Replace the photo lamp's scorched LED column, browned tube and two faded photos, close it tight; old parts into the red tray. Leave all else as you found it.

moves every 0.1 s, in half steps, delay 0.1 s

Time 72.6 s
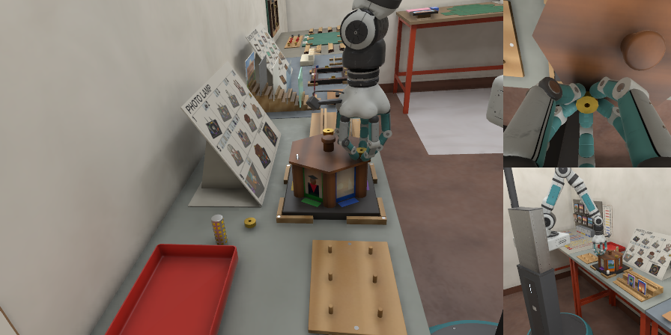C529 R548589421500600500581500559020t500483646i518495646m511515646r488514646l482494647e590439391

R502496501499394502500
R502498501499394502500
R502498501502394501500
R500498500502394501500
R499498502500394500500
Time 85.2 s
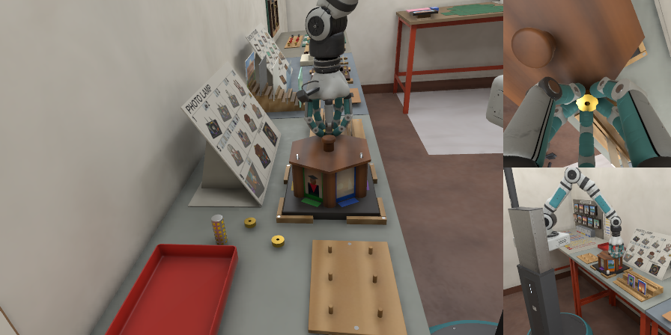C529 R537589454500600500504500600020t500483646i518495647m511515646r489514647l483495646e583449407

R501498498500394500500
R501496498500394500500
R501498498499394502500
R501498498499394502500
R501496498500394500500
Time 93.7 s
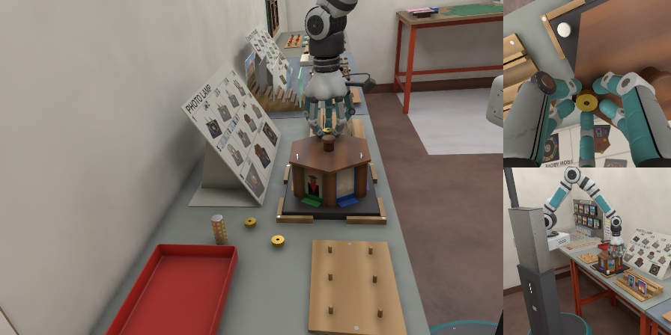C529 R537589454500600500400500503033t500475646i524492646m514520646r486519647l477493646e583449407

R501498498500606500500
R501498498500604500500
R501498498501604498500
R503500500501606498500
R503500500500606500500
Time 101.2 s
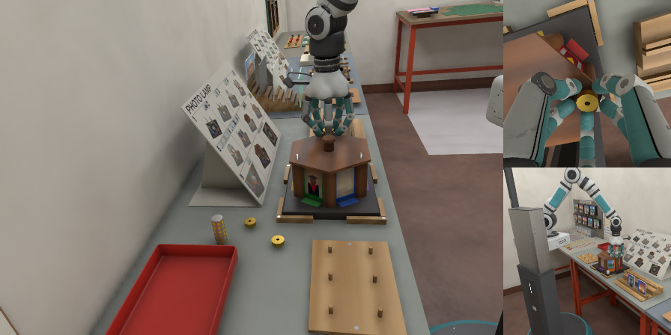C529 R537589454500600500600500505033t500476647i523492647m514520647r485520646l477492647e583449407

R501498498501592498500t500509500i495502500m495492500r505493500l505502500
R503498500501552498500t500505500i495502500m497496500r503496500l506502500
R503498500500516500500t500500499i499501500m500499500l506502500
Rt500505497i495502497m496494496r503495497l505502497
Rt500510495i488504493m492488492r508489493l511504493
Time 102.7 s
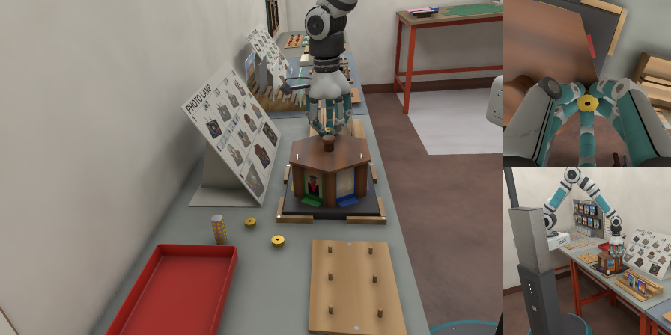C529 R537589454501600500571500570020t500482647i517495646m510516647r490515646l484494646e583449407

R500498500500396500500
R501498498500394500500
R501498498500394500500
R501498498500394500500
R501498498500394500500
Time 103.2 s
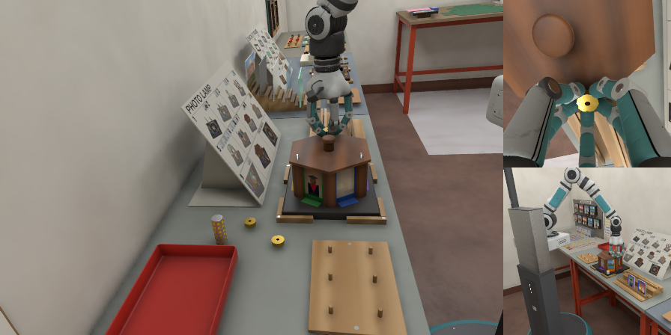C529 R537589454500600500481500598020t500482647i517494646m510515647r490515646l484494646e583449407

R501498498499394502500
R501498498499394502500m492481489l515508491
R501498498500394500500
R501498498500394500500
R501498498500396500500
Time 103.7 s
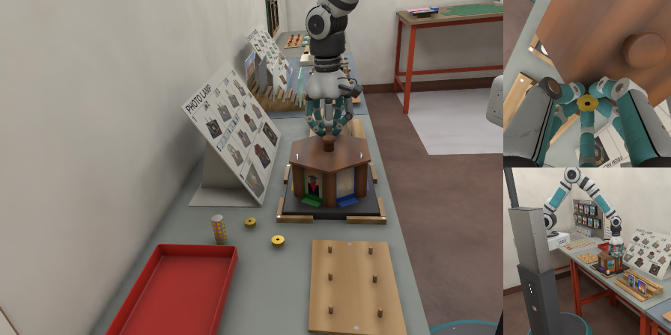C529 R537589454500600500407500537021t500482647i517494646m511515647r490515646l483495646e583449407

R501498498500396500500
R501498498500394500500
R501498498500394500500
R502498497500394500500t500510495i488504494m493487493r507489494l511505494
R502498497500394500500t500503498i496501498m498496498r502497498l503501498
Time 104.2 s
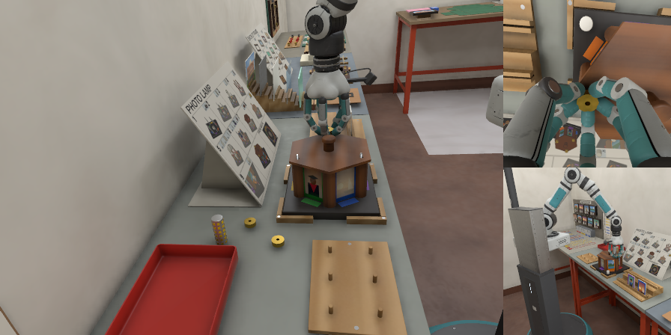C529 R537589454500600500418500443021t500482647i517494646m511515647r490515646l483495646e583449407

R502498497499394502500t500499500i501500500m500501500r499500500l499500500
R501498498499394502500r500501500
R501498498500404500500m501500500r500501500
R501498498502474501500t500499500i500499500m501500500l499501500
R503498500502556501500t500497499i503498499m503502499r499503499l497500499
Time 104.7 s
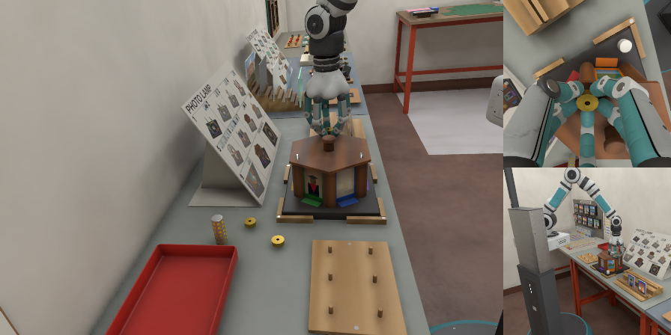C529 R537589454501600499501499400024t500480647i519494647m511517647r489516647l482494647e583449407

R503500500500598500500t500495499i505498499m504504499r497504499l495499499
R501500498500606500500i505499500m503503500r496503500l496498500
R501498498500606500500t500498500i502500500m501502500
R501498498500604500500
R502498501500604500500i500501500
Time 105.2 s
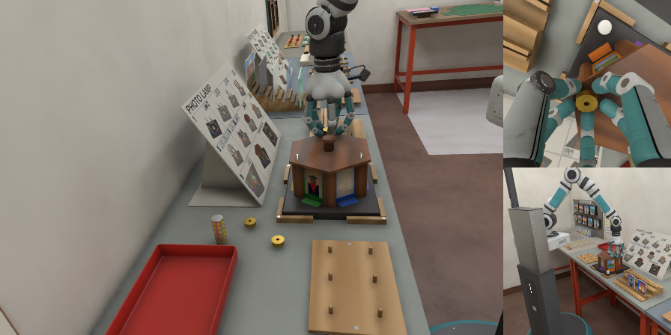C529 R537589454500600500431500428033t500475646i523492646m515520647r486520646l477493646e583449407

R502498501500606500500
R501498498500606500500
R501500498500606500500
R501500498500606500500
R501498498500606500500
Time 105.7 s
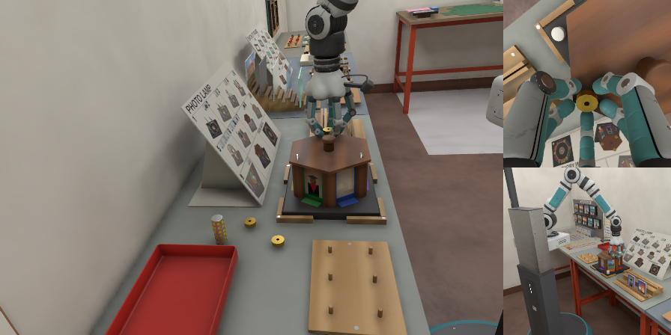C529 R537589454500600500402500519034t500475647i523493646m514520647r485520646l477493646e583449407

R501498498500604500500
R503498500500604500500
R503498500500606500500
R501498498500606500500
R501500498500606500500
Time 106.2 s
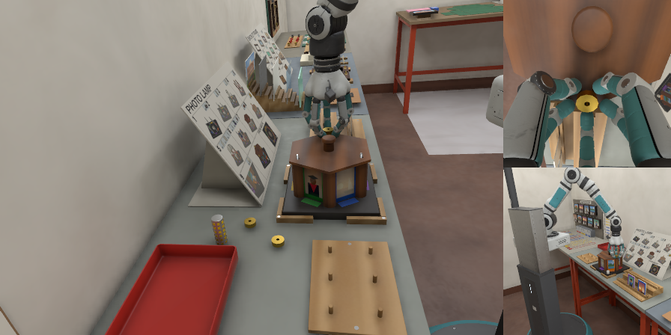C529 R537589454500600500462500593034t500475647i523493646m514520647r485520646l477493646e583449407

R501500498500604500500
R503498500500604500500
R503498500500606500500
R501498498500606500500
R501498498500606500500
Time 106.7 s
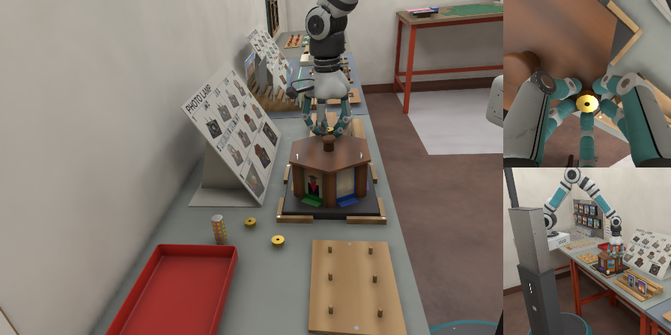C529 R537589454500600500557500582034t500475647i523493646m514520647r485520646l477493646e583449407

R501498498500606500500
R503500500501604498500
R503500500501604498500l501500500
R501498498500606500500t500504500i497501500m498497500r502497500l504501500
R501498498500606500500t500508500i494502500m496494500r504494500l507502500
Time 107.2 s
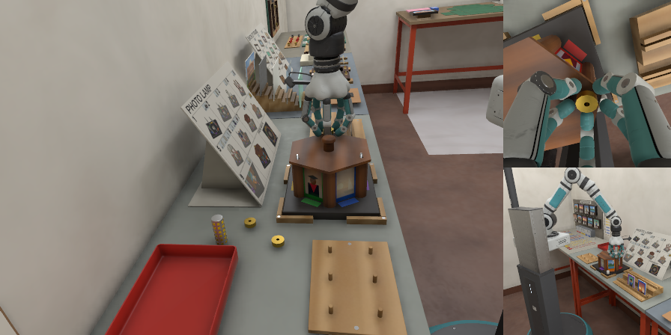C529 R537589454501600500600499498034t500475647i523493646m514520647r485520646l477493647e583449407

R501498498500578500500t500510500i491503500m494492500r506492500l505502500
R501500498500534500500t500505500i496501500m497496500r503496500l505502500
R501500498500508500500t500499500i500499500m499500500r502498500l500500499
Rt500506497i493502496m494493495r505494496l509502496
Rt500511494i486505492m490487491r509488492l515504492
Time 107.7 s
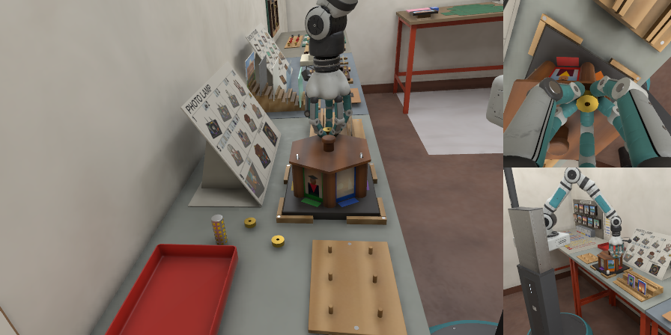C529 R537589454500600499583500445023t500481648i519494647m512516648r489515648l481495648e583449407

R503500500500472500500t500515492i481506489m487484488r511484488l519505489
R503498500502428501500t500512493i485505491m489487490r509487491l516504491
R501498498502402501500t500510495i488503494m492489493r508490493l513503493
R501498498500396500500i487502494m492488493r509490493l514504493
R501498498500394500500t500512494i484503492m490486491r511488491l516505491
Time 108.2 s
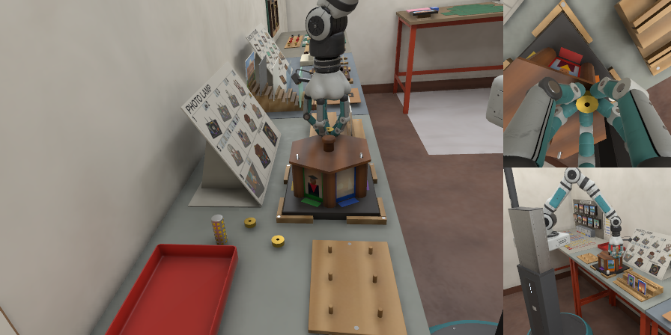C529 R537589454500600500599500486020t500482647i518495646m511515646r489513646l482494646e583449407

R501498498500394500500t500514493i482504490m489484490r512487490l518505490
R501498498500394500500
R501498498500394500500i482503490
R501498498499394502500m489484489
R501498498499396502500
